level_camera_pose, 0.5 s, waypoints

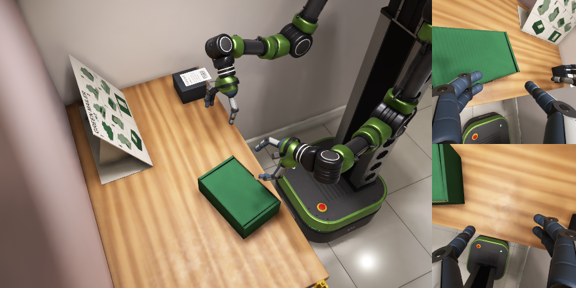R 1 1016 949, -20 96 -19, -67 0 74, 99, tips 0 -59 146, 12 58 147, -12 57 147. L 133 998 710, -67 71 21, -20 -45 87, 72, tips 0 45 146, 12 -44 147, -12 -44 147. Base. Camera 1158, -1 79 62, 100 1 0
R500754487480596481433500574099t500500500i500500500m500500500 L533750428433571521480455587072t500500500i500500500m500500500 B500500500

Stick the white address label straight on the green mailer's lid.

R500754487480596481433500574100 L533750427433571521480455587072t500501500m500499500 B499500496
